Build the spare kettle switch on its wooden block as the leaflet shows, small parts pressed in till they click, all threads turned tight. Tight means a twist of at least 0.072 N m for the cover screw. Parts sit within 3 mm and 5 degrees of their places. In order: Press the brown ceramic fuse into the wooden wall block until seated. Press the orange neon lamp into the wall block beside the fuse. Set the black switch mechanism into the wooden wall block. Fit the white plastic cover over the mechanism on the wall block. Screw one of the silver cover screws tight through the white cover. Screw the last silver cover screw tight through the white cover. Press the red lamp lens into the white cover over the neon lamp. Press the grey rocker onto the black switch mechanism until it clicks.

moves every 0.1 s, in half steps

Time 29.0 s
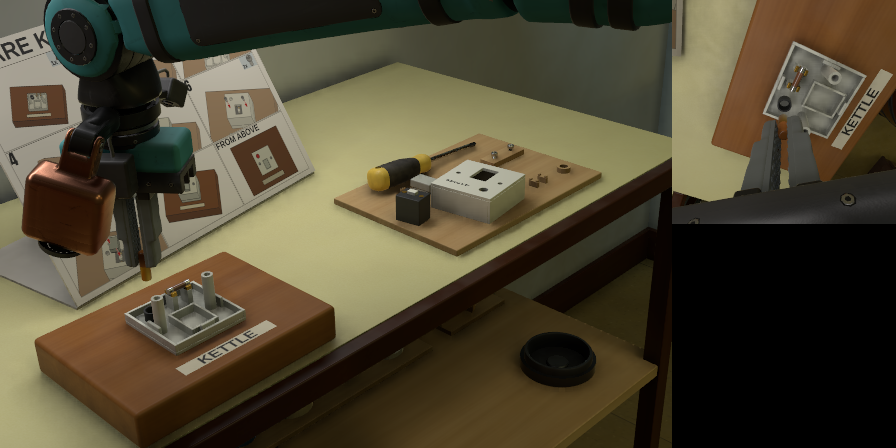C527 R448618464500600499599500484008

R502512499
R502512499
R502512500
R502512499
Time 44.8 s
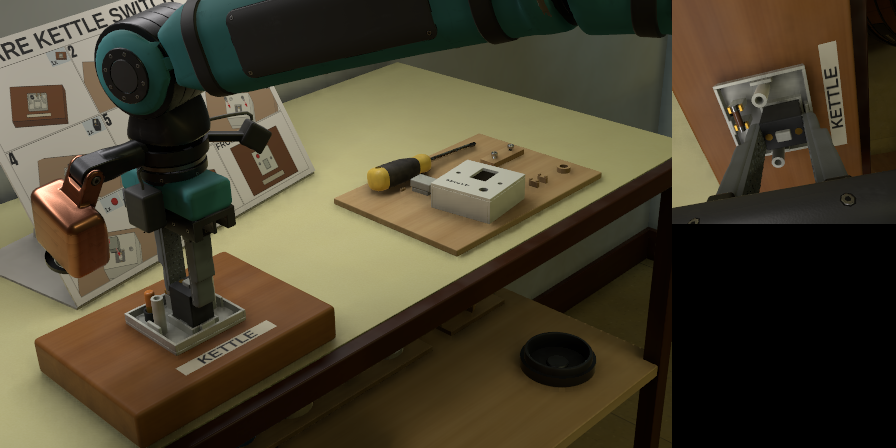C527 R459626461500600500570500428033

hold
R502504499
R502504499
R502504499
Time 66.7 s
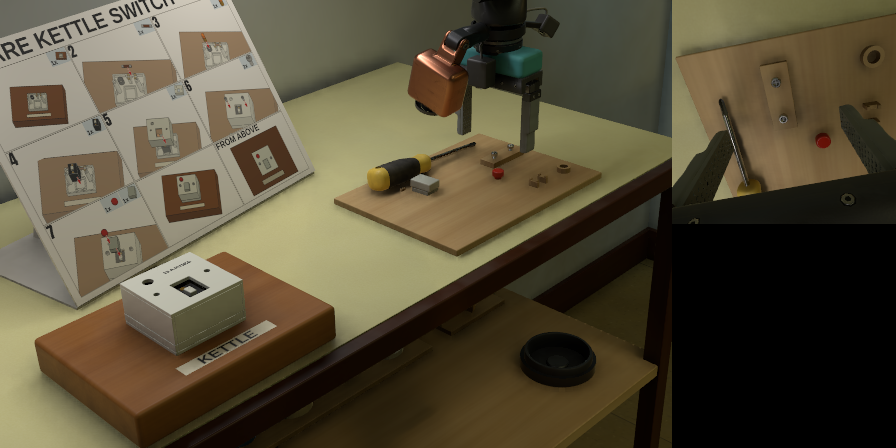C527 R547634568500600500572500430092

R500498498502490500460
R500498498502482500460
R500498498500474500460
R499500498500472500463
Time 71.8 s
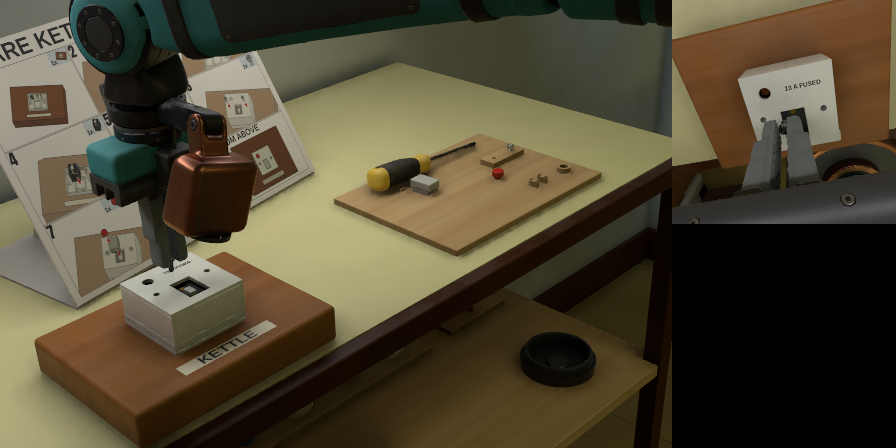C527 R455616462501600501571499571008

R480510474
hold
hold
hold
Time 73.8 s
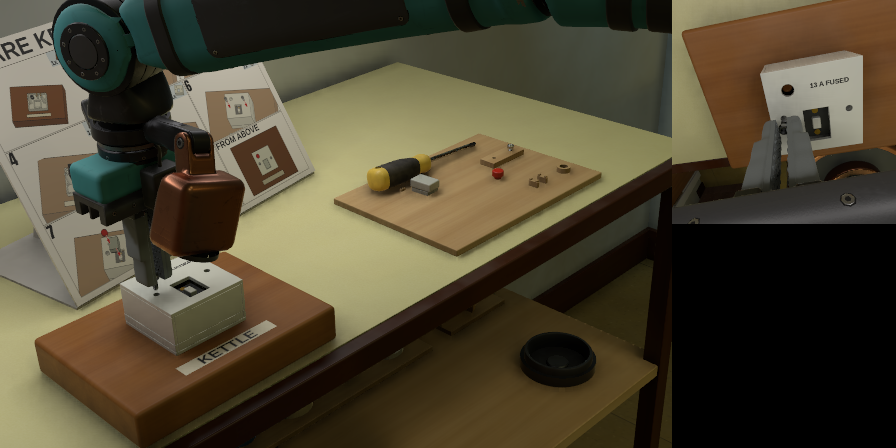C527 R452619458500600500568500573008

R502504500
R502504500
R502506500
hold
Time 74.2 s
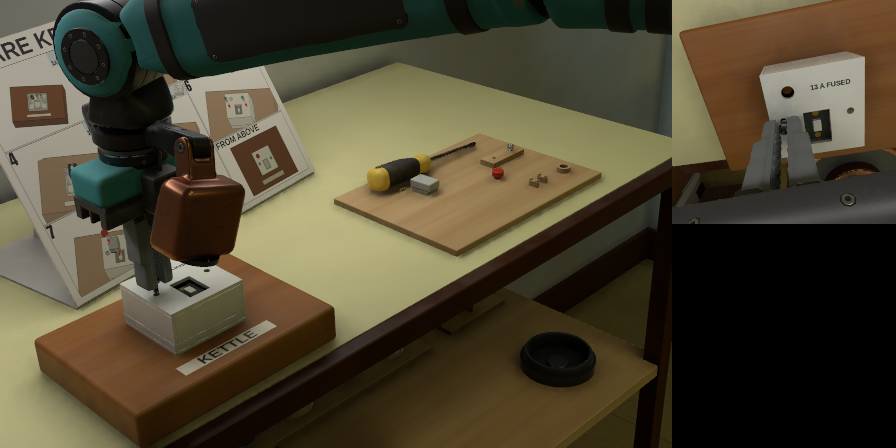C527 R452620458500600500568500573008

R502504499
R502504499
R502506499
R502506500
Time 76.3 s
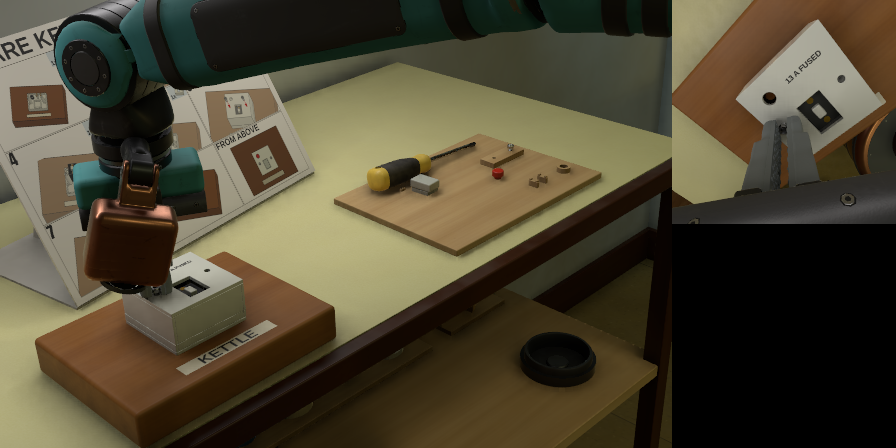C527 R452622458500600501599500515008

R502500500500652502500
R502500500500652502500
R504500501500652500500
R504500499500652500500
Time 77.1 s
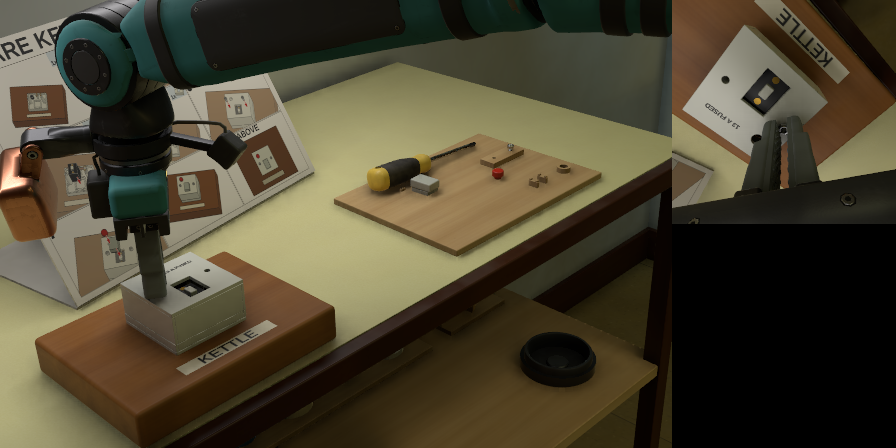C527 R451622458500600500506500400008

R504500499502652500500
R504500499500652500500
R504500499500654500500
R504500499500654500500
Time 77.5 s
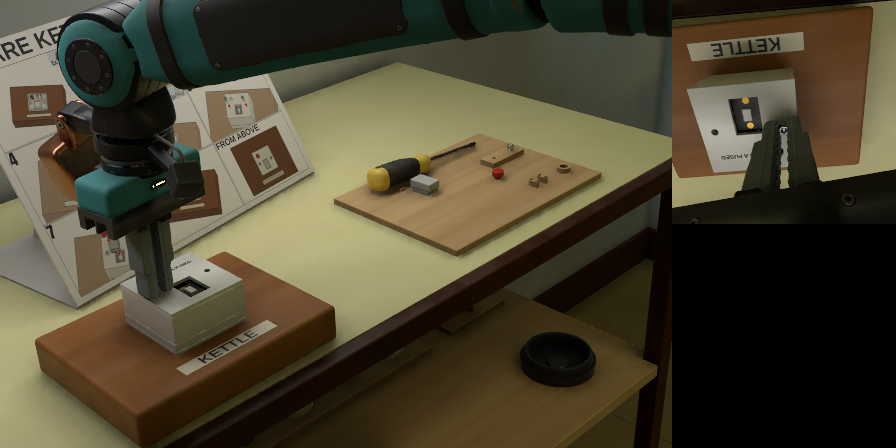C527 R451622458499600500430499428008

R504500499500654498500
R502500499500652498500
R502500499499652498500
R502500499498652500500
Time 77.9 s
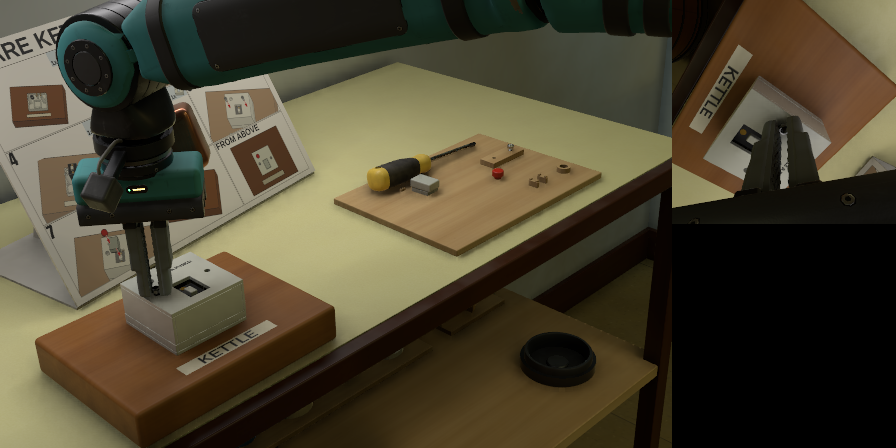C527 R452622458500600500400500504008

R502500499500654500500
R502500499500652500500
R502500499500652500500
R502500499498652500500
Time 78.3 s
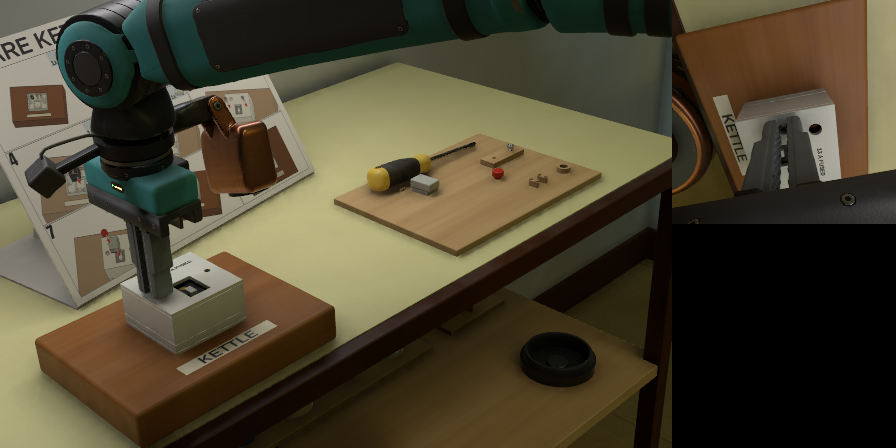C527 R452622458500600501436499577008

R502500499498652500500
R502500499498652500500
R502500499500644500500
R502500499500606500500
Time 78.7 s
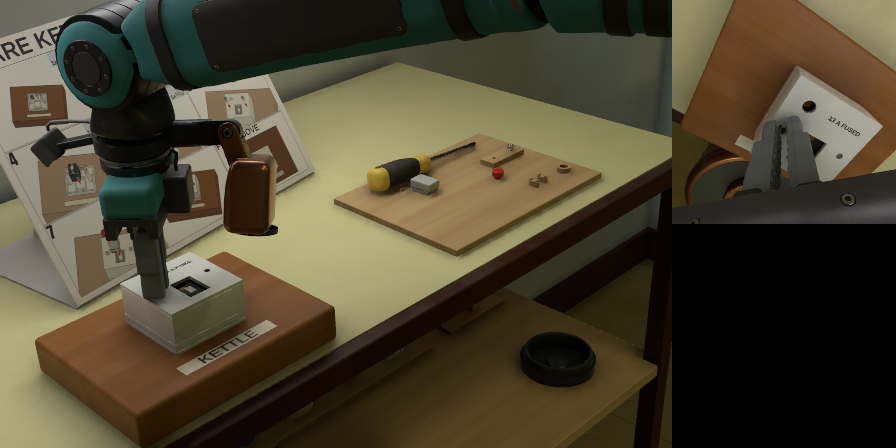C527 R452622458500600500502500600008

hold
hold
hold
hold
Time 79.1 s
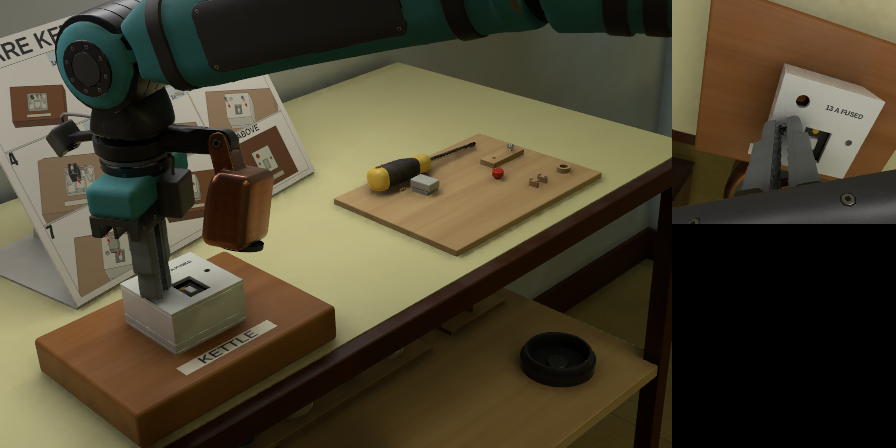C527 R452622458500600501528500596008

hold
R502500499500454500510
R502500499500408500506
R502500500500368500500
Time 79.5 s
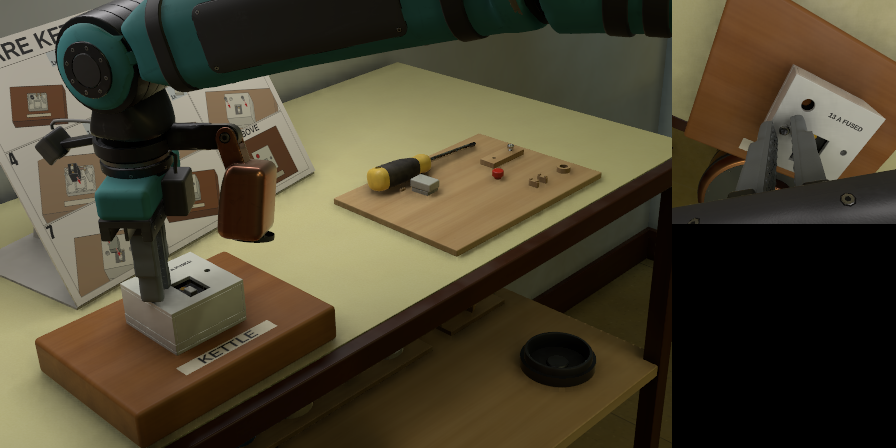C527 R452623458500600500502500600014

R502498500500354500500
R502496500500348500500
R502496499500348500500
R502496499500348500500
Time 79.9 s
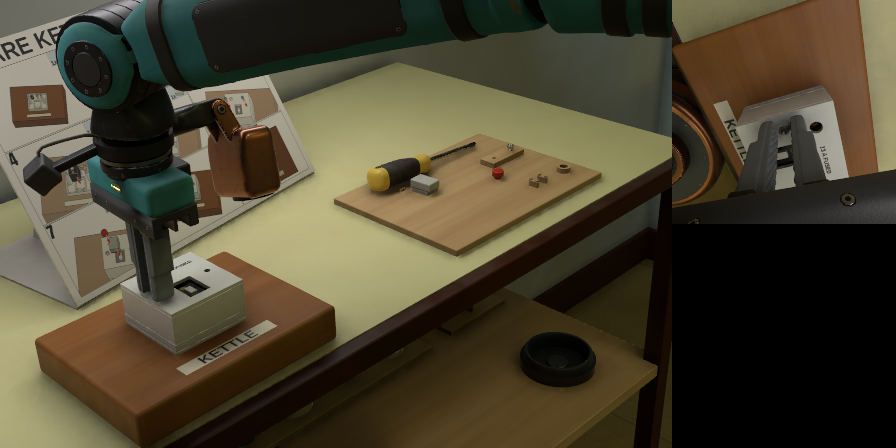C527 R452623458500600500435500576014

R502498499500348500500
R502498500500348500500
R502498500500348500500
R502498500500348500500
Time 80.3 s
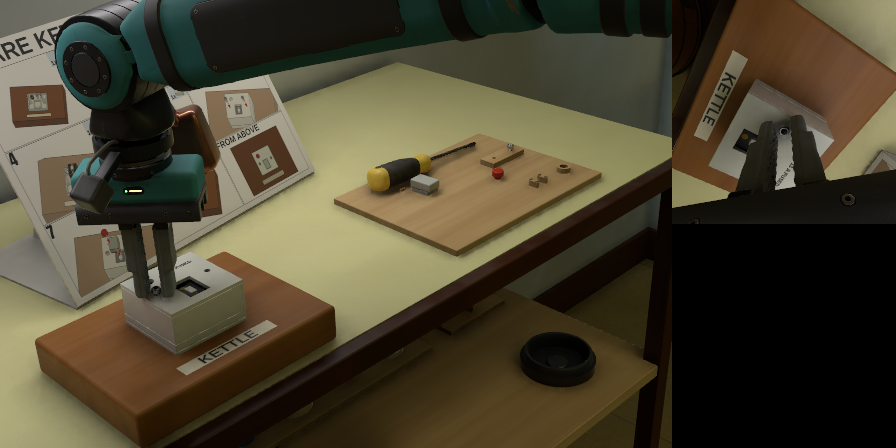C527 R452623458500600500400500493014

R502498499500348502500
R502498499500348502500
R502496499500348502500
R502496500500348500500
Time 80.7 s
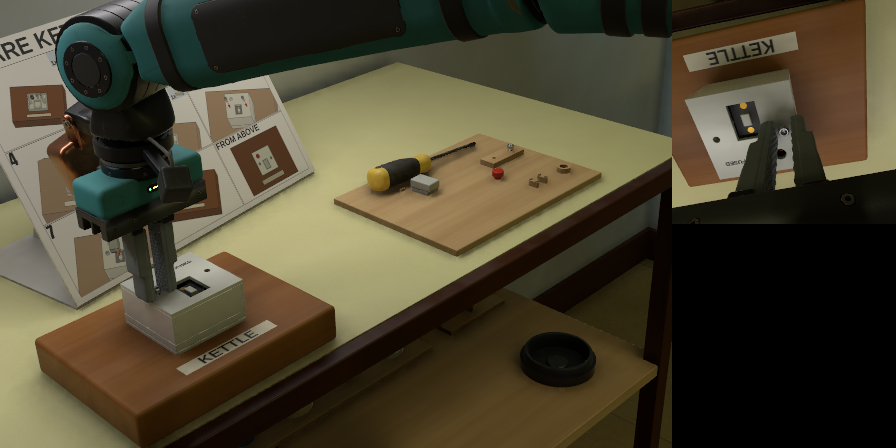C527 R452623458500600500438500421014

R502496500500348500500
R502498500500348500500
R502498500500348502500
R502498500500348502500
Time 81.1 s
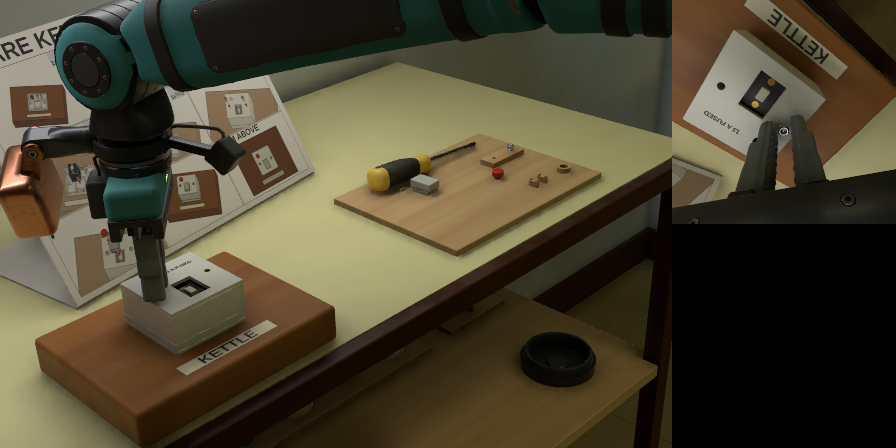C527 R451623458500600500517500401014

R502498500500348500500
R502498499500348500500
R502498499500346500500
R502498499498348500500
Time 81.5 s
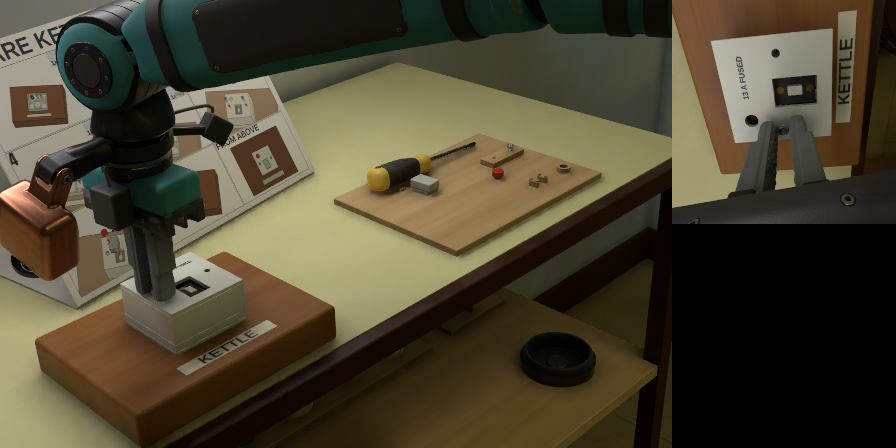C527 R452623458500600500585501447014

R504496501500348500500
R502498500500348500500
R502496500500348500500
R502498499500348498500
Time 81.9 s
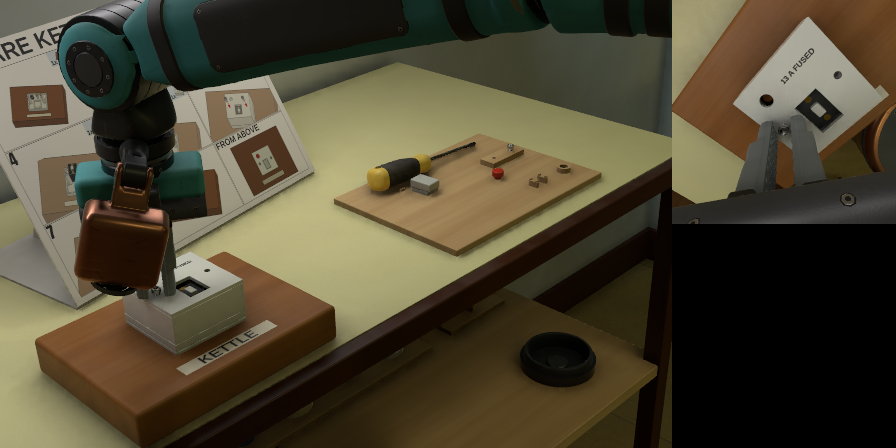C527 R452623458499600500596500527014

R502498500500356498500
R502498499500394500500
R502498500500438500500
hold
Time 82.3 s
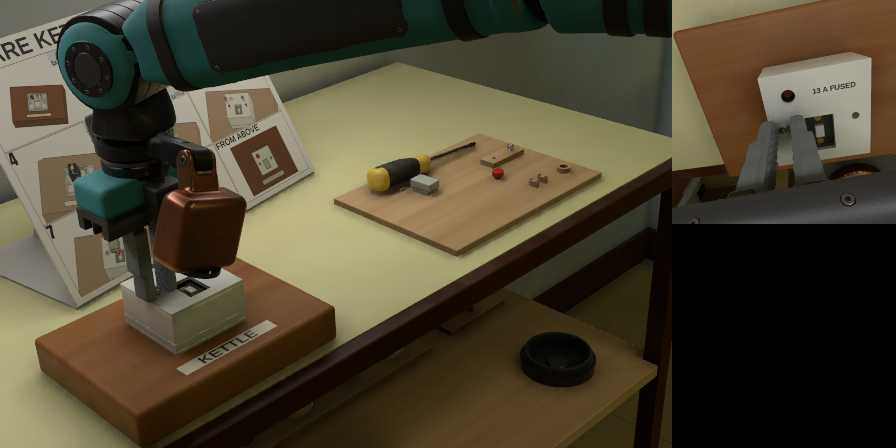C527 R452623458500600500568500573014

hold
hold
hold
R502496499500548500486
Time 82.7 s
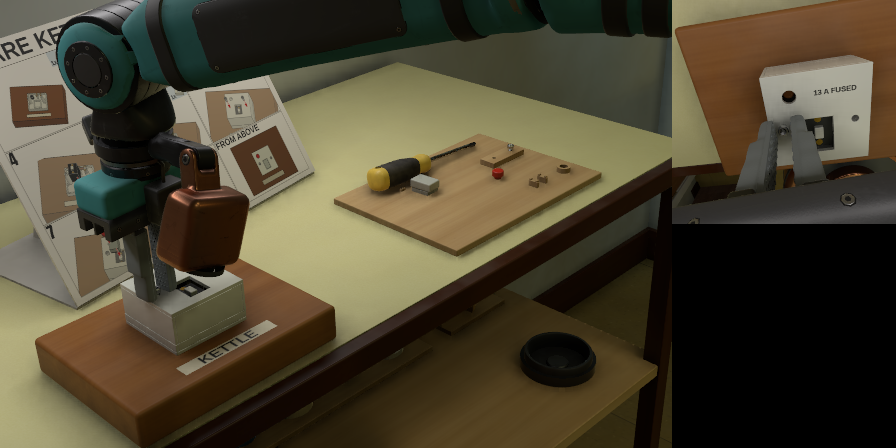C527 R452623458500600500566500575014

R502496499500594500500
R502496499500632500500
R502496499500646500500
R502496499500650500500
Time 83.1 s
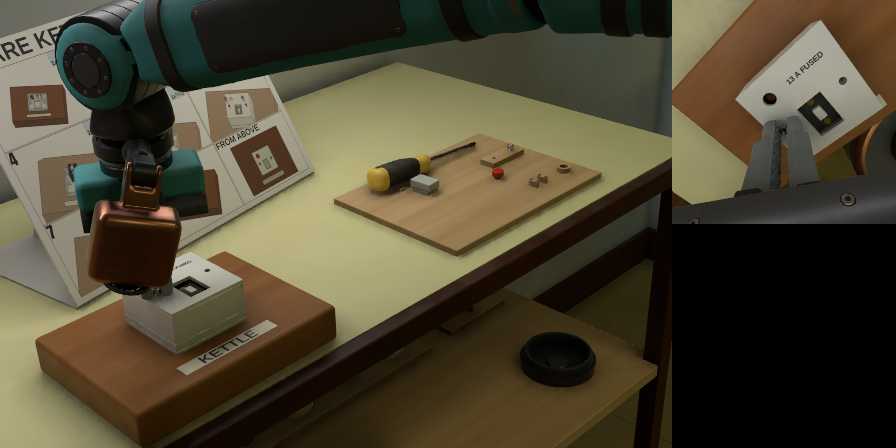C527 R452623458500600500599500517008

R502496499500652500500
R502496499500652502500
R502496499500652502500
R502496499500652502500
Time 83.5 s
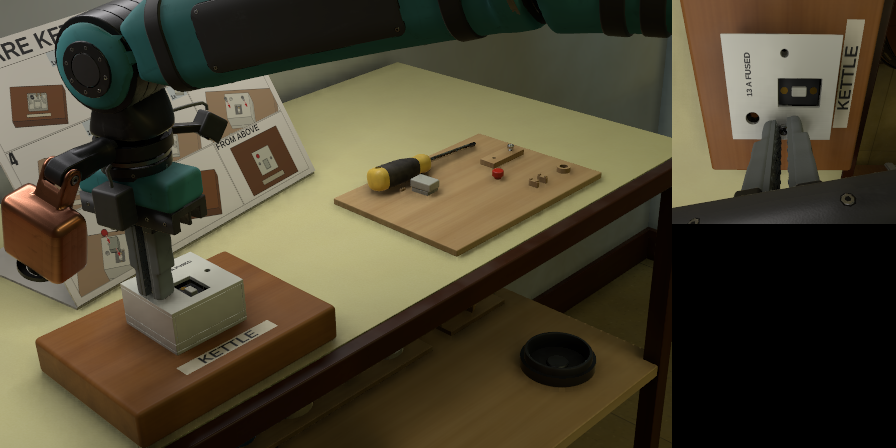C527 R452623458500600500579500438008

R502496499500652500500
R502496499500652500500
R502496499502652500500
R502496499502652500500
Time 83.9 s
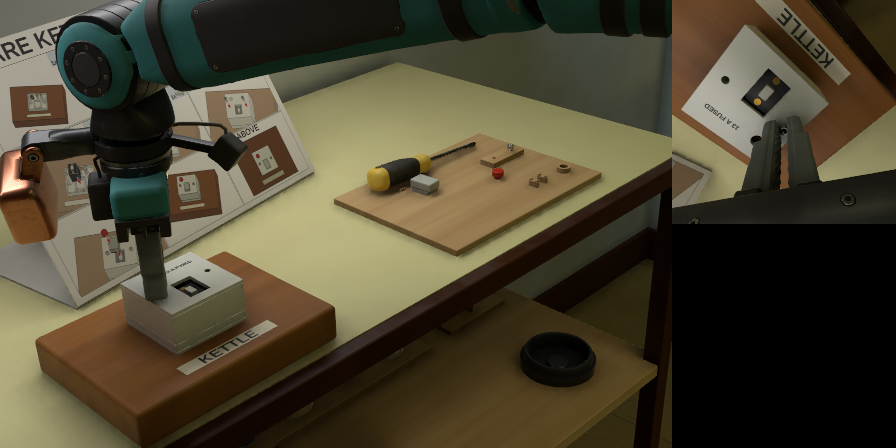C527 R452623458500600500507500400008

R502496499502652500500
R502496499500652500500
R502496499500652500500
R502496499500652500500
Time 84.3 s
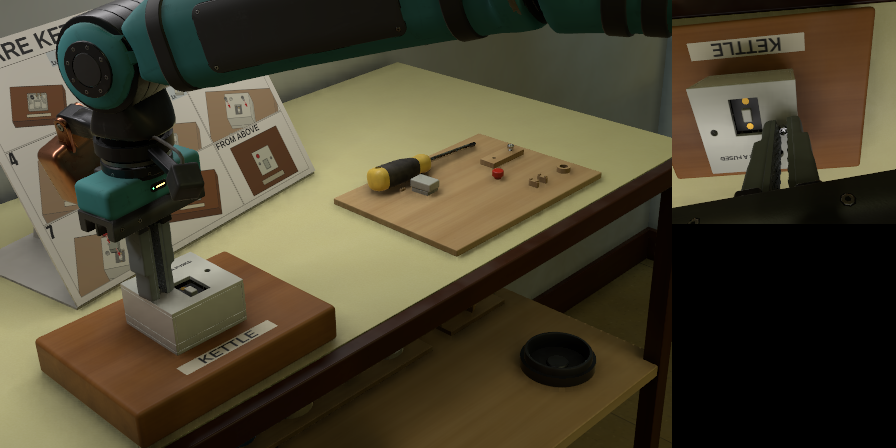C527 R452623458500600500431500428008

R502496499500652500500
R502496499500652500500
R502496499500652500500
R502496499500654500500
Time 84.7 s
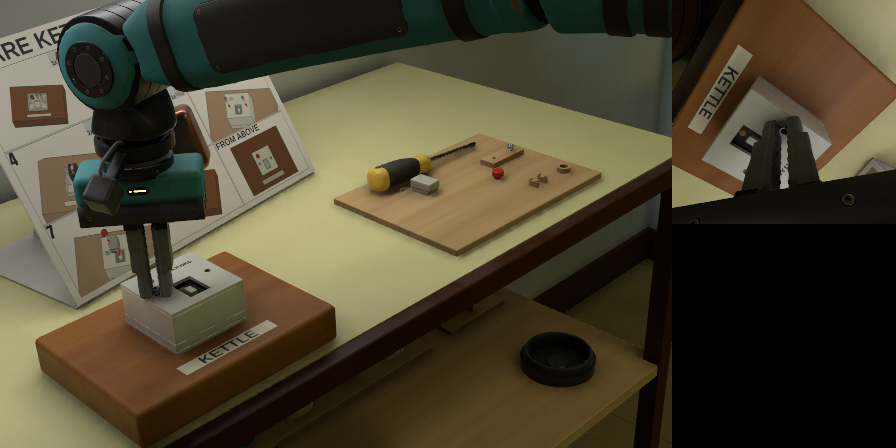C527 R452623458500600500400500503008

R502496499500654500500
R502496499500652500500
R502496499498652500500
R502496499498652500500
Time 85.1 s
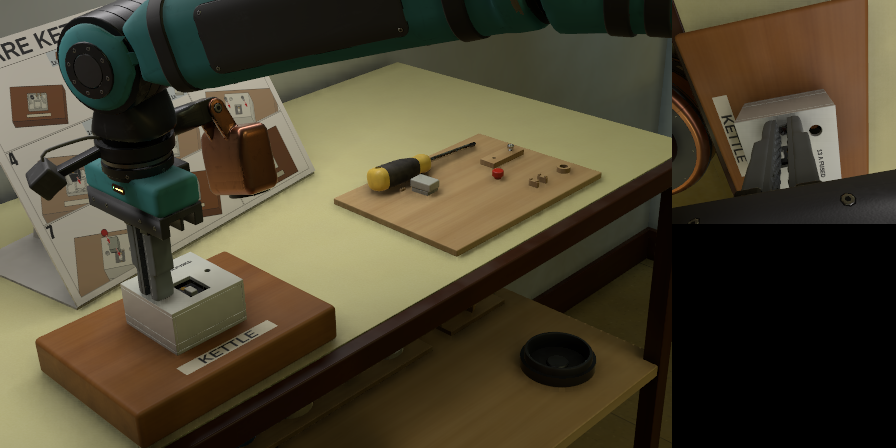C527 R452623458500600500435499576008

R502496499498652500500
R502496499498652500500
R502496499498644500500
R502496499500606500500
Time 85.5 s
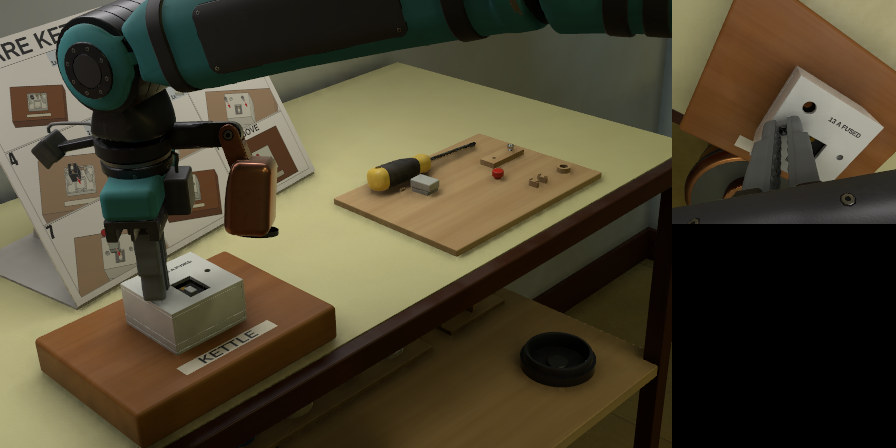C527 R452623458500600500502500600008

R502496499500562500500
hold
hold
hold
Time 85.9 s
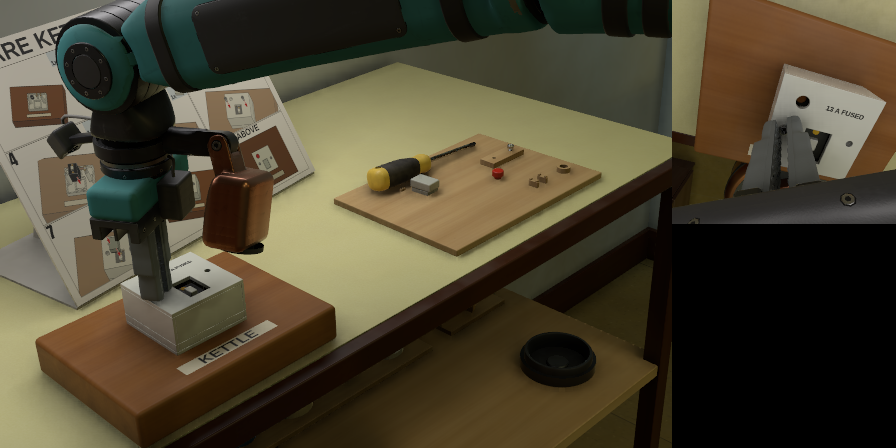C527 R452623458500600501529499596008

hold
R502496500500452500510
R502496500500406500506
R502496500500368500500
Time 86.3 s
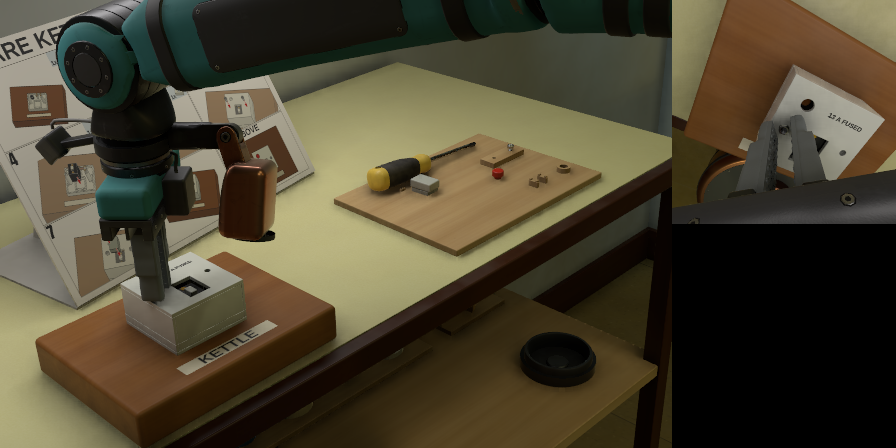C527 R452623458500600500501500600014

R502498500500354500500
R502498499500350500500
R502498499500348500500
R502498499500348500500
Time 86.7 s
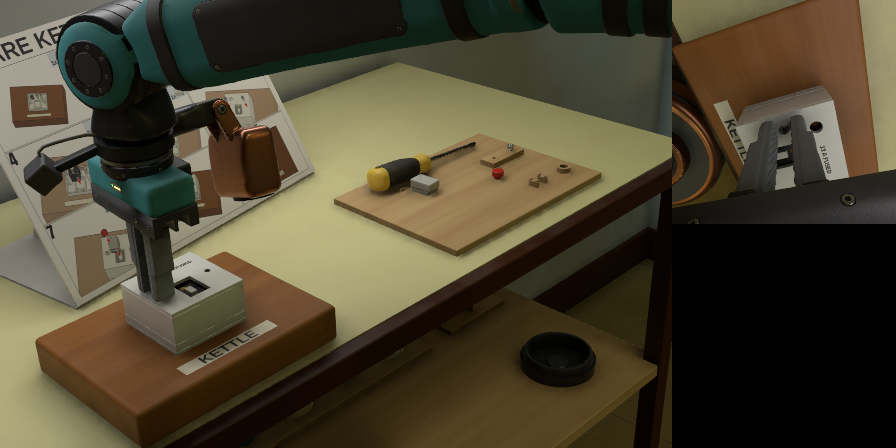C527 R452623458500600500428500569014

R502498500500348500500
R502498500500348500500
R502498500500348500500
R502496499500348500500
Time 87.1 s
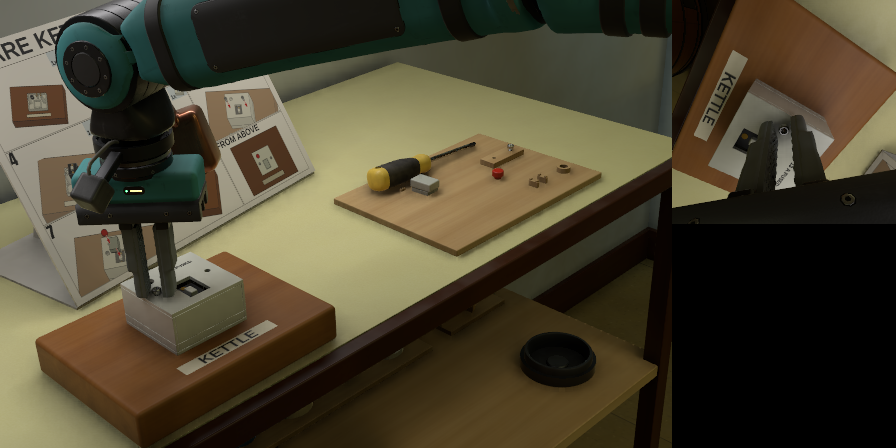C527 R452623458500600500400500493014

R502496499500348502500
R502496499500348502500
R502498500500348502500
R502498500500348500500
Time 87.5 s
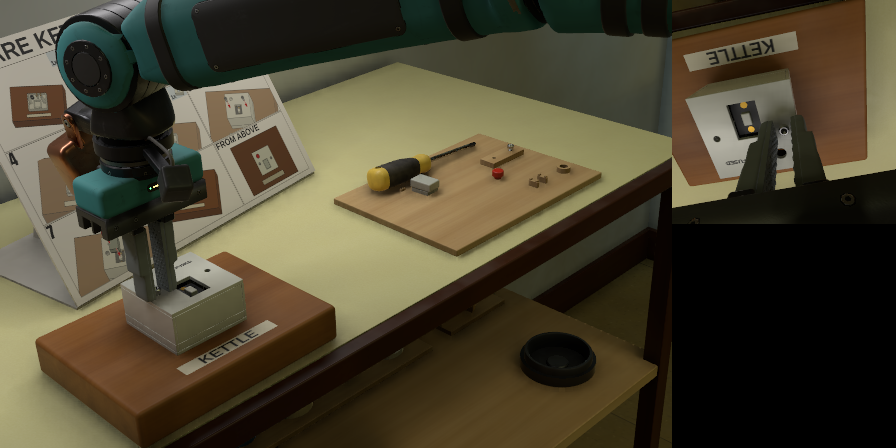C527 R452623458500600500431500428014

R502498500500348500500
R502498499500348500500
R502498499500348502500
R502498499500348502500
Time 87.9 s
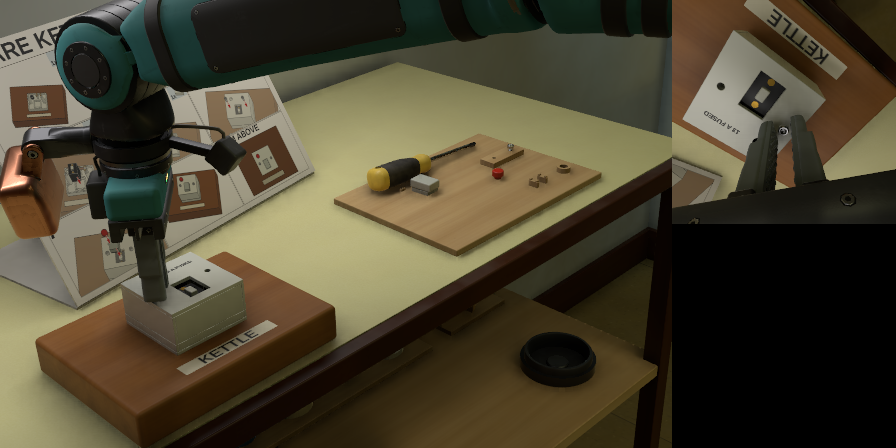C527 R452623458500600500517500401014

R502498500500348500500
R502496500500348500500
R502496500500348500500
R502496500498348500500
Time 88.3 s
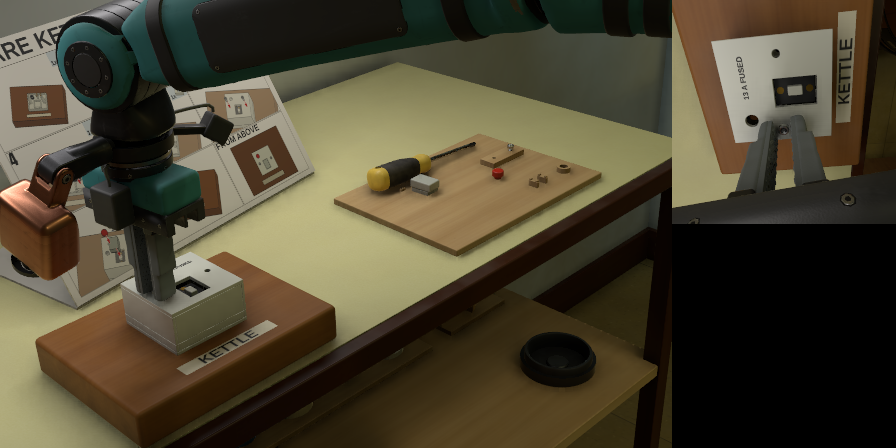C527 R452623458500600501585501447014

R502498500498348500500
R502498500500348500500
R502498499500348500500
R502498499500346500500
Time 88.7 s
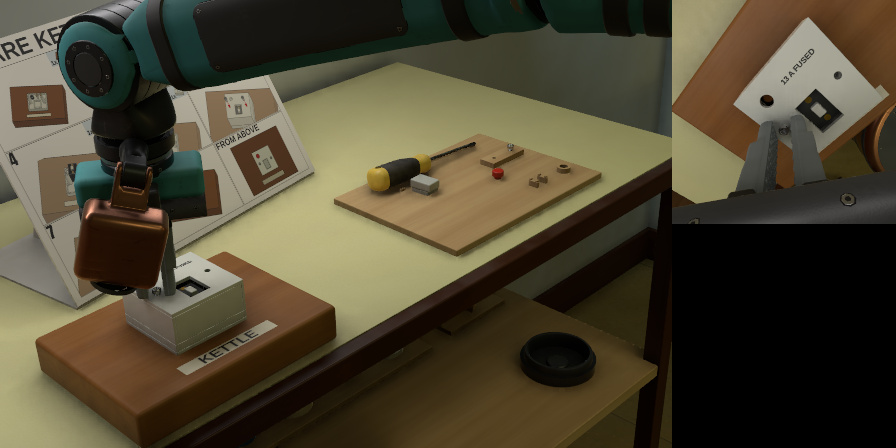C527 R452623458500600500599500517014

R502498499500354500500
R502498500500394500500
R502498500500440500500
hold
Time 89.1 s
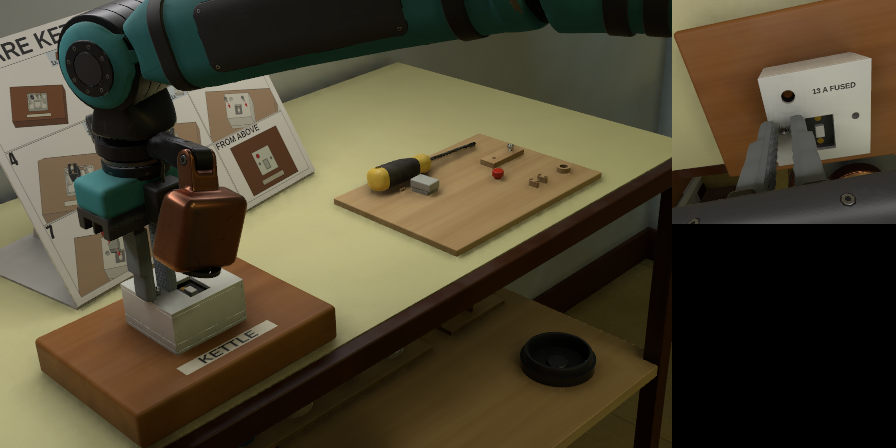C527 R452623458500600500567500574014

hold
hold
hold
R502496499500546500486
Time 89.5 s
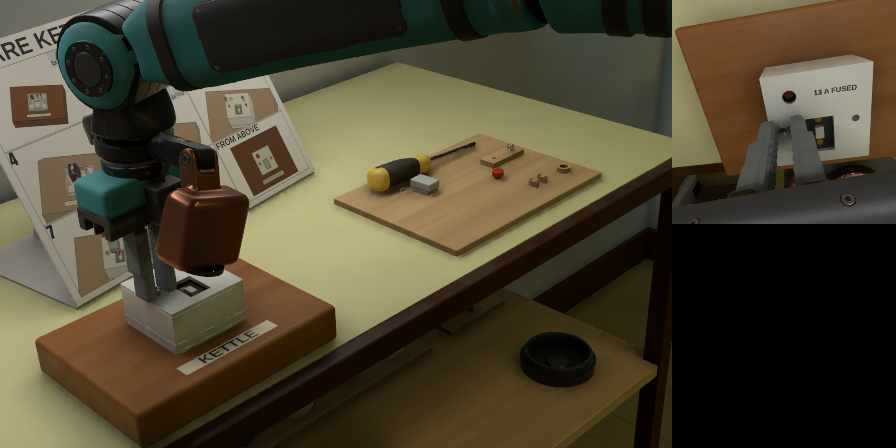C527 R452623458500600500567500575014

R502496499500592500500
R502496499500632500500
R502498500500646500500
R502498500500650500500
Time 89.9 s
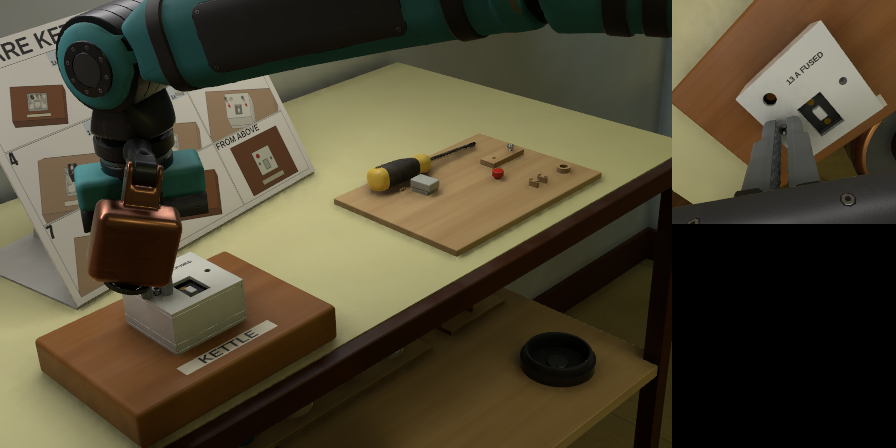C527 R452623458500600500596500527008

R502496500500652500500
R502496500500652500500
R502496500502652500500
R502496499502652500500
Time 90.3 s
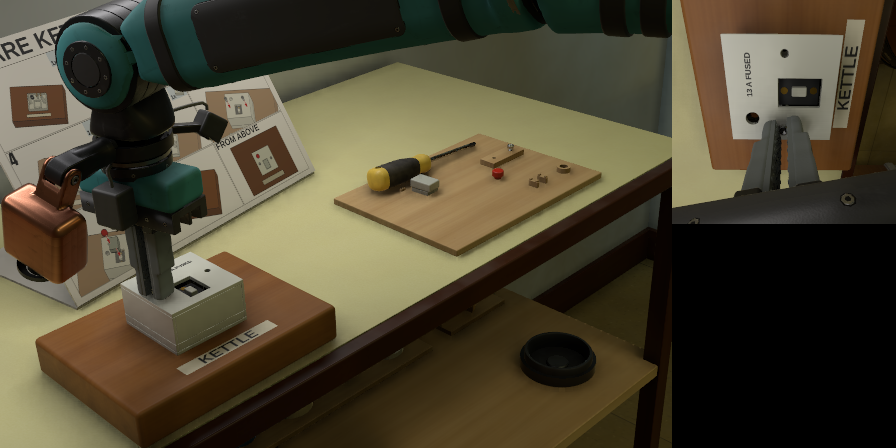C527 R452623458500600500585500447008

R502496499502652500500
R502496499502652500500
R502496499500652500500
R502496500502652500500
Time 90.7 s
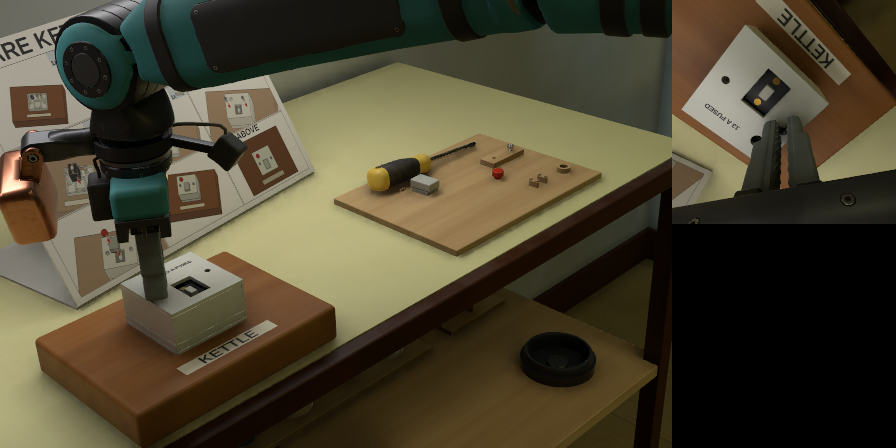C527 R452623458500600500517500402008

R502496500502652500500
R502496500502652500500
R502496499502652500500
R502496499502652500500
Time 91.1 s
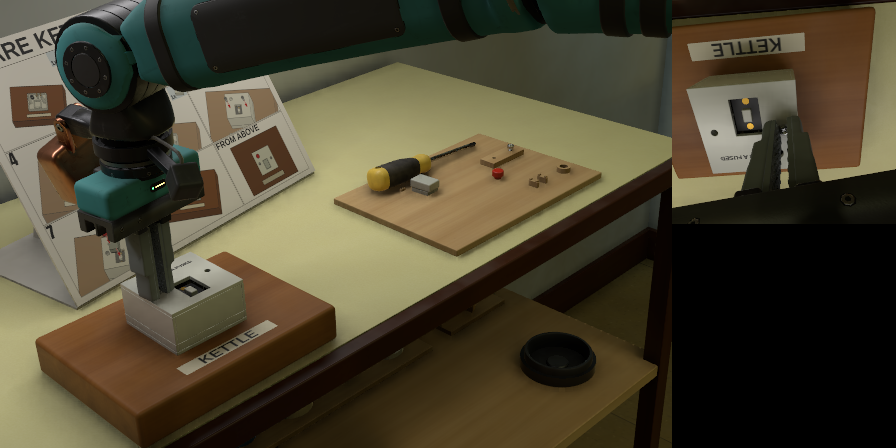C527 R452623458500600500431500428008

R502496499500652500500
R502496499500652500500
R502496499500652500500
R502496499500654500500
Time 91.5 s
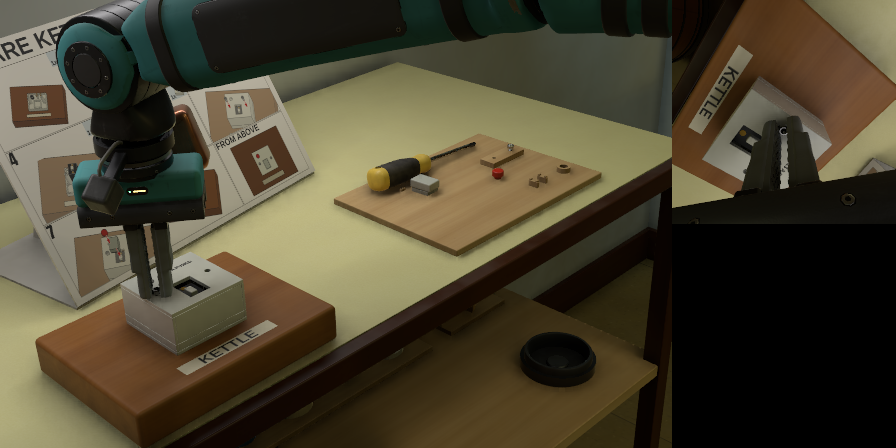C527 R452623458500600500400500503008

R502496499500654500500
R502496499500652500500
R502496499500652500500
R502496499500652500500
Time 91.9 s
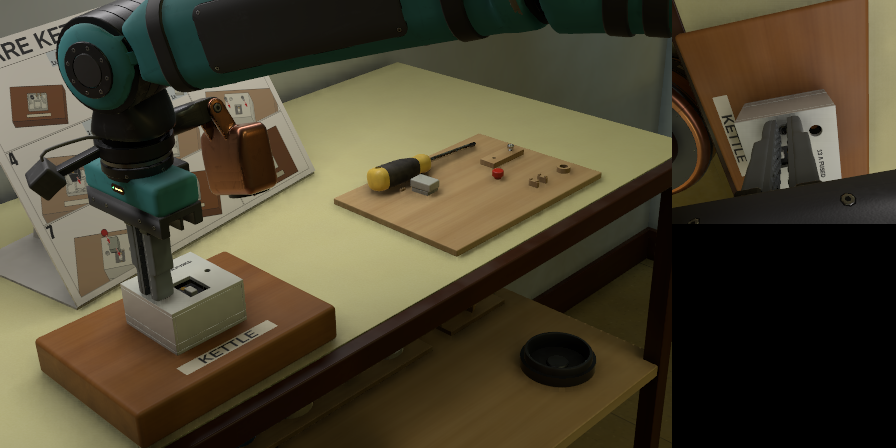C527 R452623458500600500435500576008

R502496499500652500500
R502496499500652500500
R502496499500644500500
R502496499498606500500
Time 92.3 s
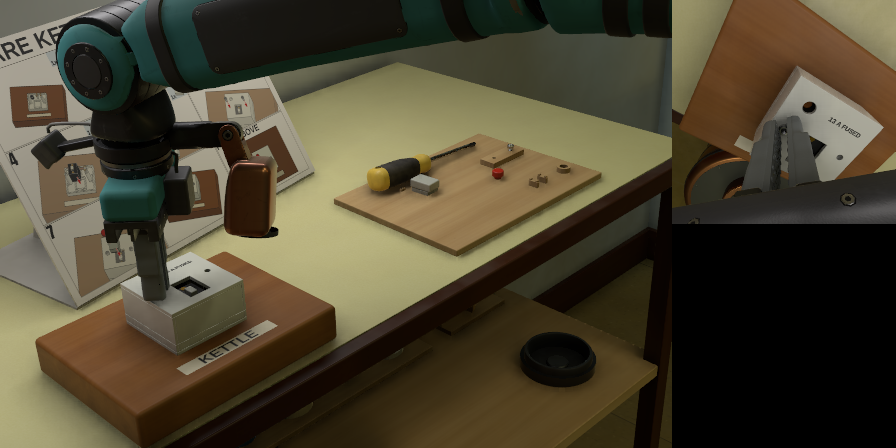C527 R452623458500600501511499599008

R502496500498562500500
hold
hold
hold
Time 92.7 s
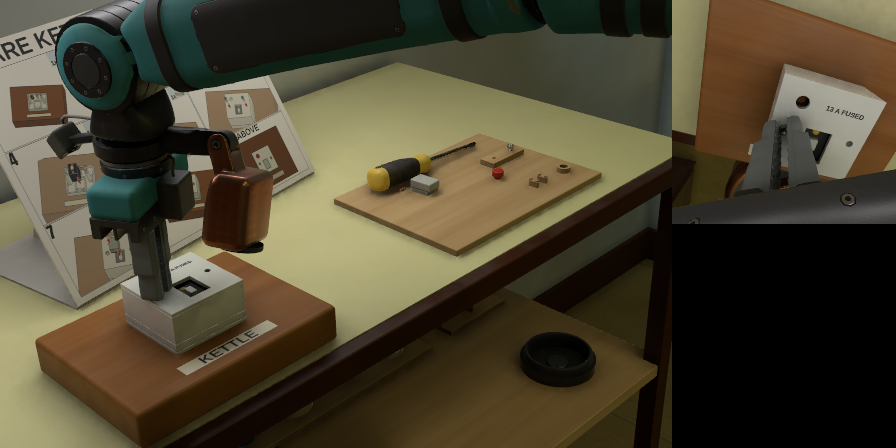C527 R452623458500600500529500596008

hold
R502496499500454500510
R502496499500406502506
R502496499500368502500
